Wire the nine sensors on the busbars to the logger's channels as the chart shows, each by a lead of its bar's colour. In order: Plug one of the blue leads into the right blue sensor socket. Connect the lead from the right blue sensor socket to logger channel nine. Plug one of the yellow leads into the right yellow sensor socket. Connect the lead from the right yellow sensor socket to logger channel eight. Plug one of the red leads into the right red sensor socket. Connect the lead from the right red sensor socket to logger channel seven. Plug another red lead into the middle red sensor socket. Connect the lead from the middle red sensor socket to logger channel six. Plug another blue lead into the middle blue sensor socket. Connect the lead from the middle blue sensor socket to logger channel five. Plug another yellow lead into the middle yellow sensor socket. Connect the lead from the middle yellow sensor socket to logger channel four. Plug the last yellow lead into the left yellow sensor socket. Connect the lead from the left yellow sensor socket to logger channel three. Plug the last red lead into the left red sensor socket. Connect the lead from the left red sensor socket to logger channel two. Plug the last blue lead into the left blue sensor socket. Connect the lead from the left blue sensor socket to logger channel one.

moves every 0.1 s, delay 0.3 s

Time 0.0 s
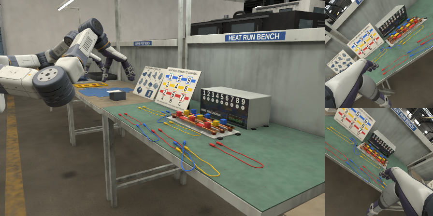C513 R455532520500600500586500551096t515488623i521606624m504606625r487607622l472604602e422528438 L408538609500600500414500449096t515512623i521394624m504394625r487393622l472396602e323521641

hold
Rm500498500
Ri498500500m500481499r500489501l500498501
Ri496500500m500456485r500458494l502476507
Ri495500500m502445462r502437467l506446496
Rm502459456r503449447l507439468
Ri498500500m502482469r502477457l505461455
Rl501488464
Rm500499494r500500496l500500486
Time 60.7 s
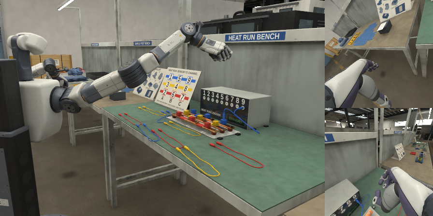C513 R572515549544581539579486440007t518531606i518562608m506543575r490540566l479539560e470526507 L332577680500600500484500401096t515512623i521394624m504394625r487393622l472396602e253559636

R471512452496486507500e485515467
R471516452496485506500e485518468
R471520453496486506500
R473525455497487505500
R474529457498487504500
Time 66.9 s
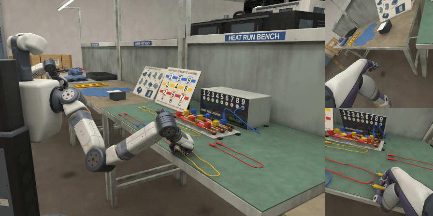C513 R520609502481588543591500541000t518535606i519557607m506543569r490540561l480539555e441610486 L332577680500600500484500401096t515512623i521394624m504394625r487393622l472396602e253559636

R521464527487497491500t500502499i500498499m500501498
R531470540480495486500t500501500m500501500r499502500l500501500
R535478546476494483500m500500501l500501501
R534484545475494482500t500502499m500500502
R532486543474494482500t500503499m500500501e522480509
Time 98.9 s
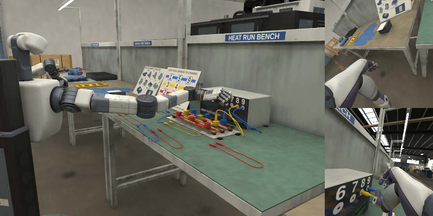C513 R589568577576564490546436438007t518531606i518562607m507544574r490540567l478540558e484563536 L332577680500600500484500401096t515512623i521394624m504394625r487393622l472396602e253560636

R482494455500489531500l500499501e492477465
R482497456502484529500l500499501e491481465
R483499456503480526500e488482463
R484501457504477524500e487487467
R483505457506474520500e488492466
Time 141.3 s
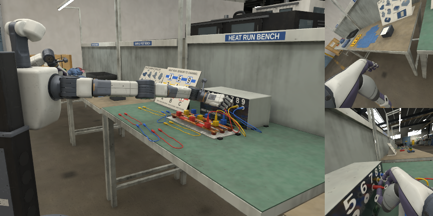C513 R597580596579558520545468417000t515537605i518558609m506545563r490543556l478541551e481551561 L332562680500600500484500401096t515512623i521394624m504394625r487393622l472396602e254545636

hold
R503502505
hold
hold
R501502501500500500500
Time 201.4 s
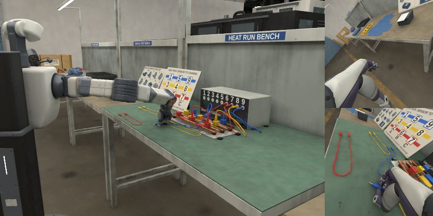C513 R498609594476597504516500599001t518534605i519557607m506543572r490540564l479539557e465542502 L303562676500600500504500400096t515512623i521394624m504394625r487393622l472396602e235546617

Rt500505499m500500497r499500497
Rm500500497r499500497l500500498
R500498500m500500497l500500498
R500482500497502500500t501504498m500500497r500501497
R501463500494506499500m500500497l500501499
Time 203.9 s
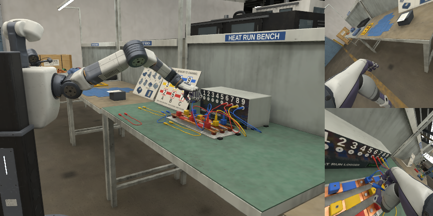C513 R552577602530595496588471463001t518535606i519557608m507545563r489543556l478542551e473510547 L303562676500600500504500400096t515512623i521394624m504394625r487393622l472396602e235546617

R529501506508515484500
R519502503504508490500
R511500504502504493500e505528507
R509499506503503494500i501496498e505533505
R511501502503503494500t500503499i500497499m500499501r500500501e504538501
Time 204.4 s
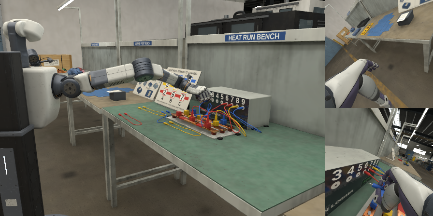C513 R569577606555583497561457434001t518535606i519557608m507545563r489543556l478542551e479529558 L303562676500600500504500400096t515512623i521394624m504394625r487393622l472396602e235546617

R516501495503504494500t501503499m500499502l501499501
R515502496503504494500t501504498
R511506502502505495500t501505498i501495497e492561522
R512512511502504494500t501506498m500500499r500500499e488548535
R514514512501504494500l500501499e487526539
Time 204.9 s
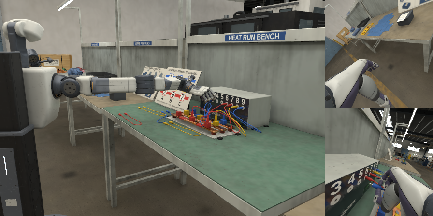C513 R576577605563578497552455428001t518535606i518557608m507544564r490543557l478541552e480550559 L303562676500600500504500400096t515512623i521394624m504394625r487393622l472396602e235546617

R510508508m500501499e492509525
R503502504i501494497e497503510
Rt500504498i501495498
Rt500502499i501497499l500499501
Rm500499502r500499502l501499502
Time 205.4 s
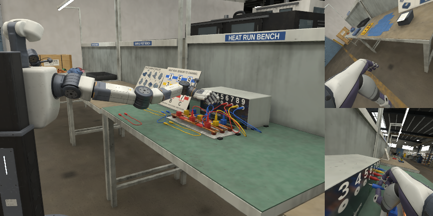C513 R581581608567574495545453424001t518535606i518557608m507545563r490543556l478542551e476563573 L303562676500600500504500400096t515512623i521394624m504394625r487393622l472396602e235546617

Rm500499503r500499503
Rm500499503l501499502
hold
hold
R502500500
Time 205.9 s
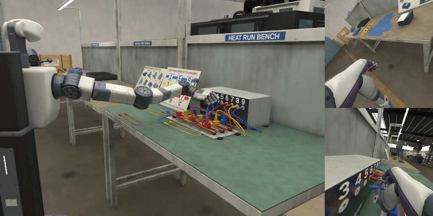C513 R581581609568573495545453424001t517535606i519557608m507544566r490542559l479541553e476564573 L303562676500600500504500400096t515512623i521394624m504394625r487393622l472396602e235546617

R507498499501503500500t500504498i500496498
R509497501500505500500
Rt501505498m500500499r500500499l500501499
R501499503i501495497m500501498r500501498
R501499500500500500500m500500497l500501498
Rt501504498i501496498m500500498
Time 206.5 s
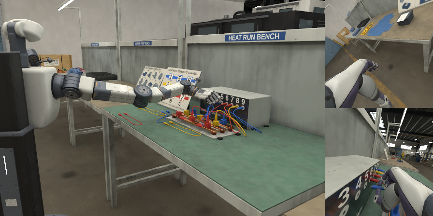C513 R583580609567574492542453422000t517535606i518557608m507544566r490542559l479540554e474561582 L303562676500600500504500400096t515512623i521394624m504394625r487393622l472396602e235546617

hold
hold
hold
hold
hold
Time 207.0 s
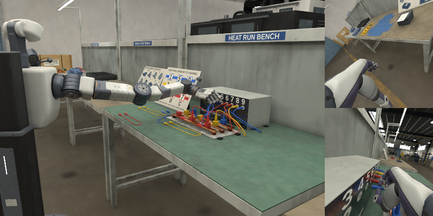C513 R583580609567574492542453422000t518535606i519557608m507544564r490543557l478541552e473561582 L303562676500600500504500400096t515512623i521394624m504394625r487393622l472396602e235546617

hold
hold
hold
hold
hold
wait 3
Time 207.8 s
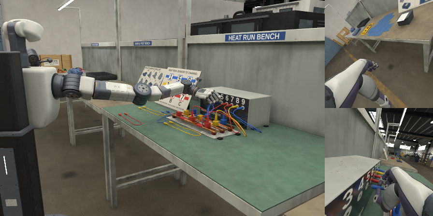C513 R583580609567574492542453422000t518535606i519557608m507544564r490543557l478541552e473561582 L303562676500600500504500400096t515512623i521394624m504394625r487393622l472396602e235546617

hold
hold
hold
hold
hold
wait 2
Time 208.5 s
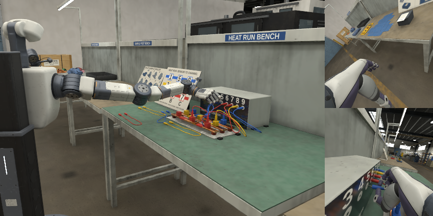C513 R583580609567574492542453422000t518535606i519557608m507544564r490543557l478541552e473561582 L303562676500600500504500400096t515512623i521394624m504394625r487393622l472396602e235546617

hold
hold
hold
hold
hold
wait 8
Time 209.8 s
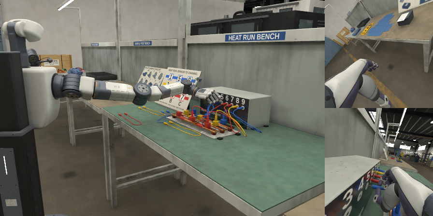C513 R583580609567574492542453422000t518535606i519557608m507544564r490543557l478541552e473561582 L303562676500600500504500400096t515512623i521394624m504394625r487393622l472396602e235546617

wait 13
R500501501
R500502502
hold
hold
hold
R502500501
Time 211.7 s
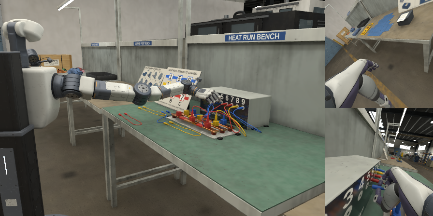C513 R583580609567574492542453422000t518535606i519557608m507544564r490543557l478541552e473561583 L303562676500600500504500400096t515512623i521394624m504394625r487393622l472396602e235546617

R503500502
R503500503
R502500503
R501501503
Rt501505498i501495497
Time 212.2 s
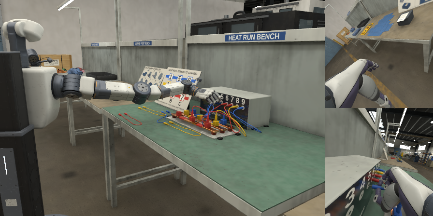C513 R584580610567574492542453422000t518535606i519557608m507544564r490543557l478541552e472558587 L303562676500600500504500400096t515512623i521394624m504394625r487393622l472396602e235546617

Rt501506498i501494497r500500499
Rt501507497i501493496
Ri501492496m500501499
Rt501508496
R502501501501499498500t502515492i503486491m500500501
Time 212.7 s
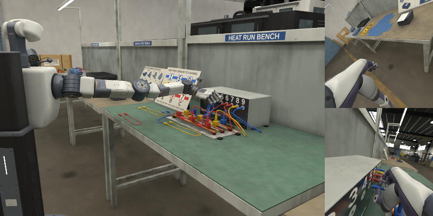C513 R584580610567574492542453422000t517535606i519557608m507544564r490543557l478541551e471556589 L303562676500600500504500400096t515512623i521394624m504394625r487393622l472396602e235546617

R503502502503497494500t503522486i505479485
R504502503504495491500t504524484i506477483m500500501
R505502503505494491500m500500499
R504501504504494492500t504524483i506476481
R505501505502495493500r500501499
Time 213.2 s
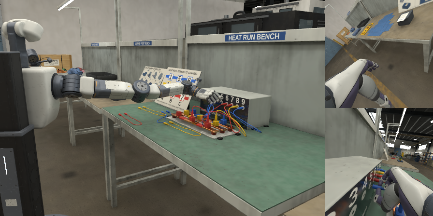C513 R585580611571570496542453422000t517536606i518557609m507545564r490543557l478541551e473562583 L303562676500600500504500400096t515512623i521394624m504394625r487393622l472396602e235546617

R505503505499497494500
R504503504497498496500
R504502504495499496500
R505502504494499496500
R505502505494499497500
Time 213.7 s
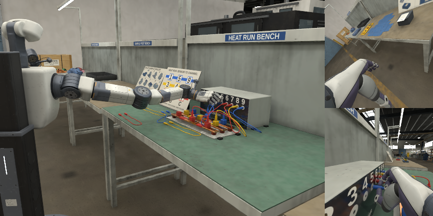C513 R586580612580561502541450424000t516537606i518558609m507545563r490543556l478541551e474565577 L303562675500600500504500400096t515512623i521394624m504394625r487393622l472396602e235546617

R504503504494499497500
R503502503495500497500
R503502503496500497500
R503502503497499498500
R504502503498499499500
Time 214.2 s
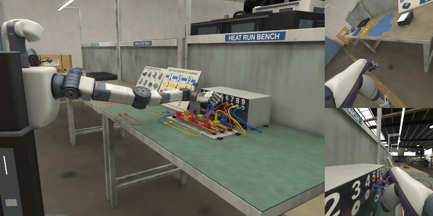C513 R587580612583556497538440429000t516537606i518558609m507545563r490543556l478541551e473565581 L303562676500600500504500400096t515512623i521394624m504394625r487393622l472396602e235546617

R504501503
hold
hold
hold
R501502499t506523484i506476481
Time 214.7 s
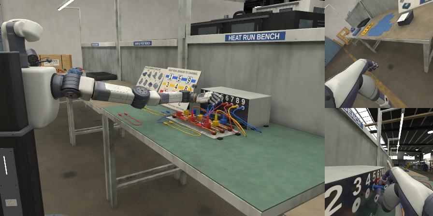C513 R588580613584553495536437431000t515537605i518558609m507545563r490543556l478541551e472565583 L303562675500600500504500400096t515512623i521394624m504394625r487393622l472396602e235546617

R499501498t504518490i504481487m500500502r500499502l500500501
Rt503505497i502494494m500499507r500499503l501498503
Rt502496500i500503498r500498508l501498507
Rt501495501i499505499m500500506r500498508
R499499500t501494502i499505500m500500506r500498507
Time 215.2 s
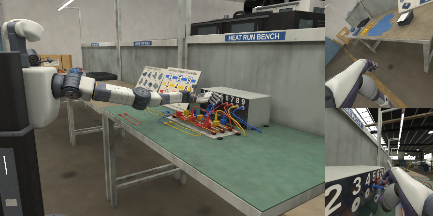C513 R587580612584553495536437432000t516537606i519558609m507544566r490542558l478541552e473566579 L303562676500600500504500400096t515512623i521394624m504394625r487393622l472396602e235546617

R494495501t500497501r500499505l500500502
R489490501i500501500m499500502r500500504
R487488502i500499500
R488490503r500500499
R493494502
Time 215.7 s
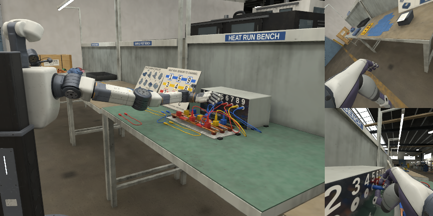C513 R586579613584553495536437432007t518531607i518563608m507544574r490540567l479539559e474567577 L303562676500600500504500400096t515512623i521394624m504394625r487393622l472396602e235546617

R497498501t500501500
hold
hold
hold
Re501495498
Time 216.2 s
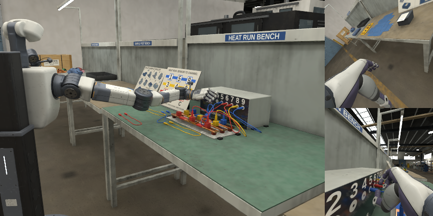C513 R582576613584554495536437432006t518532607i518562608m506544574r490540567l479539559e476566571 L303562676500600500504500400096t515512623i521394624m504394625r487393622l472396602e235546617

Re503490499
Re504486499
hold
R500500500e502490499
Re502489500
hold
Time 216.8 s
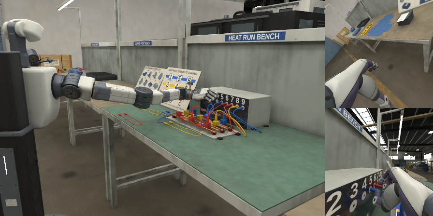C513 R582575613585553495536437432006t518532607i518562608m506544574r490540567l479539559e477561570 L303562676500600500504500400096t515512623i521394624m504394625r487393622l472396602e235546617

Re501491500
hold
Re501490500
hold
Re501492501
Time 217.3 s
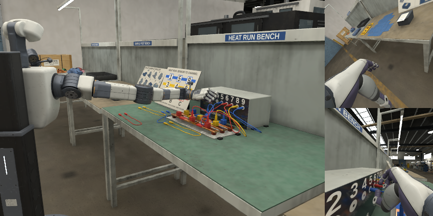C513 R582576613584553495536437432006t518532607i518562608m506544574r490540567l479539559e478557570 L303562676500600500504500400096t515512623i521394624m504394625r487393622l472396602e235546617

hold
Re500492500
hold
hold
R500501500
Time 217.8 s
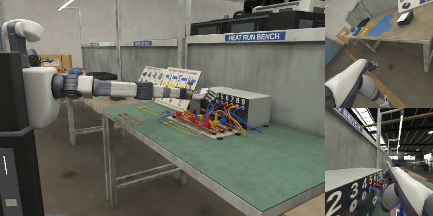C513 R582576613584553495536437432006t518532607i518562608m506544574r490540567l479539559e478553571 L303562676500600500504500400096t515512623i521394624m504394625r487393622l472396602e235546617

hold
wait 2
R484488502499499503500
R467477504497497508500
R455476499496493517500
R451485493494489525500
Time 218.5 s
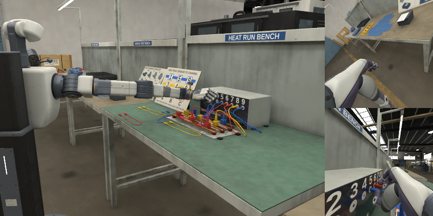C513 R581575613584554495537437432006t518532607i518562608m506544574r490540567l479539559e479551569 L303562676500600500504500400096t515512623i521394624m504394625r487393622l472396602e235546617

R452496488492485528500
R456504486492483528500e497483450
R461509484494481527500
R463511484495478526500
R465511484496476524500
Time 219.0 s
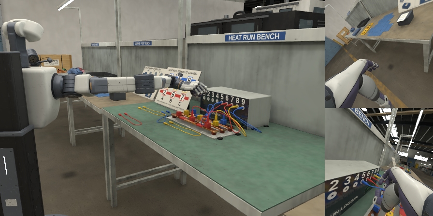C513 R557569611561579501568449447006t518532607i518562608m506544574r490540567l479539559e480540544 L303562676500600500504500400096t515512623i521394624m504394625r487393622l472396602e235546617

R466512484498474523500
R466512484500473521500
R466512484502472519500e482502455
R465512484505471517500
R465513484508470515500
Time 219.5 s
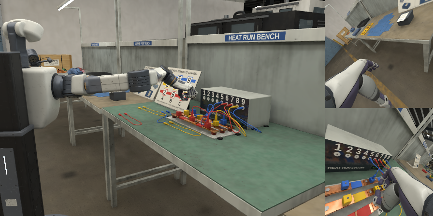C513 R538576603520597510597481485006t518532607i518562608m506544574r490540567l479539559e475535521 L303562676500600500504500400096t515512623i521394624m504394625r487393622l472396602e235546617

R463515483511470512500
R463518483514472510500
R466525485516474508500e472536463 Le500500501
R471531487516478505500e473543470
R482534492513485503500
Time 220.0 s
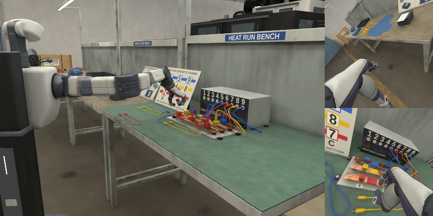C513 R518583595487596523594505535006t518532607i518562608m506544574r490540567l479539559e463541499 L303562676500600500504500400096t515512623i521394624m504394625r487393622l472396602e235546617

R492531497509491502500
R498520500
hold
hold
R500500499
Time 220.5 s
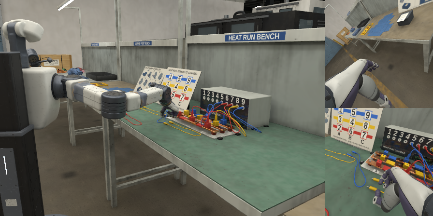C513 R507598591471588537579500561006t518532607i518562608m506544574r490540567l479539559e455557490 L303562676500600500504500400096t515512623i521394624m504394625r487393622l472396602e235546617

hold
hold
hold
R500507506
R500515512
R501520514
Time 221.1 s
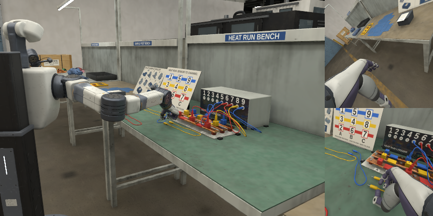C513 R507599591471588537579500561006t518532607i518562608m506544574r490540567l479539559e455557490 L303562676500600500504500400096t515512623i521394624m504394625r487393622l472396602e235546617

R501520511
R500516505
R499513502
R500507500
R500503500
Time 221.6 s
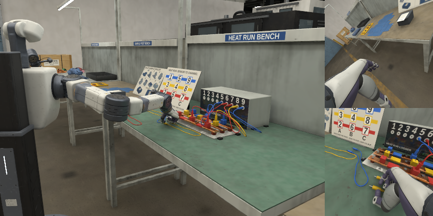C513 R507607596471588537579500561006t518532607i518562608m506544574r490540567l479539559e458558494 L303562676500600500504500400096t515512623i521394624m504394625r487393622l472396602e235546617

hold
hold
Rt499504500i500495500
hold
hold
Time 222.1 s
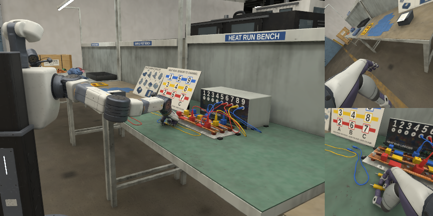C513 R507609596471588537579500561005t518532606i518562608m506544574r490540567l479539559e458559494 L303562676500600500504500400096t515512623i521394624m504394625r487393622l472396602e235546617

Rt500498500i500499500
Rt500500499i500498499r500501499
Rt500503498i501496498m501500497r500500497l500500497
Ri501496498l501500497
Rt500504498i501495498m500500497r500500497
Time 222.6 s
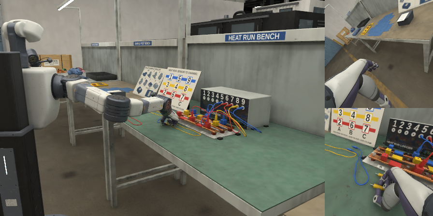C513 R507609597472588537579500561002t518534606i518559608m506544574r490540567l479539559e458559494 L303562676500600500504500400096t515512623i521394624m504394625r487393622l472396602e235546617

Rt500504499m500500497r500500497l501501498
Rm500500497r500500497l500500498
Rm500500497r500500497l500500498
R500498500m500500497r500500497l500500498
R502483500497500498500e501494500
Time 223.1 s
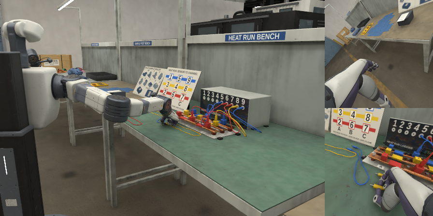C513 R507609596472588537579500561000t518535605i519557607m506544569r490540562l479540556e458559494 L303562676500600500504500400096t515512623i521394624m504394625r487393622l472396602e235546617

R505466500494500496500i500496499m500500497r500501497l500501498
R509455500487500491500t500502499i500498500m500501498
R514453501479501486500i500497499r499501499l500501499
R518456502475502483500i500498499m500500501r499502500e520459524
R520463502475502483500t501503499i501497499l500500501
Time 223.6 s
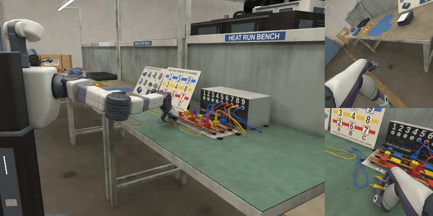C513 R509600596475591532580501561000t518535606i518557608m507544565r491540558l479540553e460552495 L303562676500600500504500400096t515512623i521394624m504394625r487393622l472396602e235546617

R524469501475502483500i501496498m500500501
R527475501474502483500t501504498m500501499r500501499l500501500
R530482501474502483500t500505498l500501499
R532489501474502483500i500496498m500501498
R535495500475502483500t501506498i501495498r500500499l500500499
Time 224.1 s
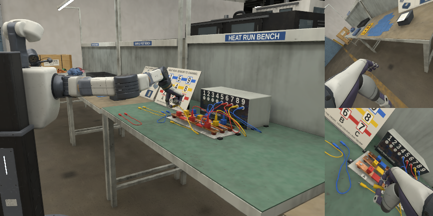C513 R520580595504599490582502557001t518535606i519557608m506544565r490542558l478541553e469534510 L303562676500600500504500400096t515512623i521394624m504394625r487393622l472396602e235546617

R537499500475501483500
R539501500474501482500
R539504500474502483500
R539508500476502484500
R536513500480501486500
